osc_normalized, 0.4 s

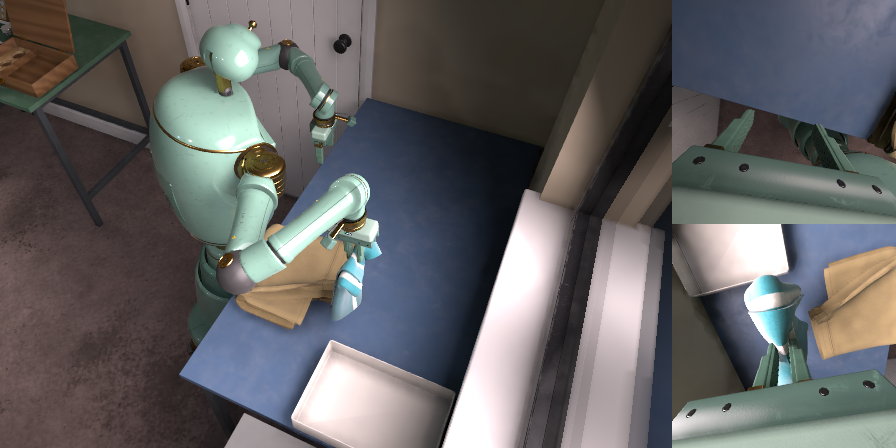R 174 -525 308, 6 -8 -100, -59 80 -10, 15. L 367 -19 150, 0 -1 -100, -76 -65 0, 81. Base. Camera -234 -1154 1338, 31 55 -77, 87 -49 0

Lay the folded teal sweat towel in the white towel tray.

[0.000, 0.000, 0.000, 0.000, 0.000, 0.000, 0.79, 0.000, 0.000, 0.000, 0.000, 0.000, 0.000, -0.47, 0.000, -0.006, 0.000]
